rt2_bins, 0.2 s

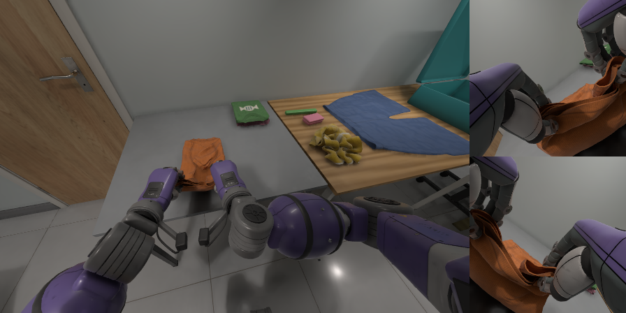R 451 -22 893, 54 7 -84, 83 11 55, 2, tips 16 40 123, 20 56 124, 5 58 125, -12 53 122. L 453 91 895, 54 -11 -84, -82 17 -55, 1, tips 16 -40 123, 21 -57 125, 4 -56 126, -13 -52 122. Base. Head -11 47. Camera 174 -16 1282, 67 -14 -73, -20 -98 0

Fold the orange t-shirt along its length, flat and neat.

0 142 128 137 128 147 126 255 128 128 128 128 128 128 128 128 128 128 128 128 142 128 137 129 146 128 254 128 128 128 128 128 128 128 128 128 128 128 128 128 128 128 128 128
